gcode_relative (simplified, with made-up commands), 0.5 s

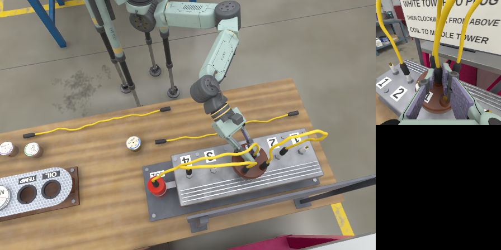R 958 -52 245, 92 7 -39, 8 -100 0, 17. Base. Camera 1036 -333 1022, -32 21 -92, 57 82 -1

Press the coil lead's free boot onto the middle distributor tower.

G91 G1 X-0.6 Y0.8 Z15.6 A0.0 B0.0 C0.0 S28.0
